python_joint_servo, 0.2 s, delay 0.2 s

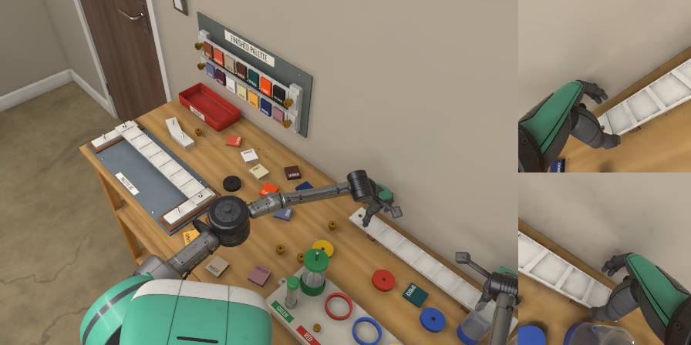R joints 115 29 -108 47 94 -53 21, 769 -254 66, -1 0 -100, 100 0 -1, 71, tips 15 4 125, 24 90 126, 6 90 125, -10 41 66, -21 39 59. L joints 108 11 -93 42 74 -62 36, 767 88 67, 0 0 -100, -100 -1 0, 71, tips 15 -4 125, 24 -90 126, 7 -90 125, -10 -41 65, -21 -39 59. Torso joints 163. Base. Camera 27 -235 1042, 46 51 -73, 74 -68 -1
right.servo_j([2.003, 0.498, -1.882, 0.818, 1.636, -0.924, 0.358])
right.gripper.move(0.071)
right.move_thumb(0.015, 0.004, 0.125)
right.move_index(0.024, 0.090, 0.126)
right.move_middle(0.006, 0.090, 0.125)
right.move_ring(-0.010, 0.041, 0.066)
right.move_little(-0.021, 0.039, 0.059)
left.servo_j([1.893, 0.189, -1.619, 0.733, 1.288, -1.074, 0.635])
left.gripper.move(0.071)
left.move_thumb(0.015, -0.004, 0.125)
left.move_index(0.024, -0.090, 0.126)
left.move_middle(0.007, -0.090, 0.125)
left.move_ring(-0.010, -0.041, 0.065)
left.move_little(-0.021, -0.039, 0.059)
torso.move(0.163)
base.move(0.000, 0.000, 0.000)

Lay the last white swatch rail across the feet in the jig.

right.servo_j([1.971, 0.516, -1.887, 0.845, 1.617, -0.879, 0.380])
left.servo_j([1.871, 0.183, -1.660, 0.730, 1.299, -1.032, 0.653])
left.move_middle(0.007, -0.089, 0.125)
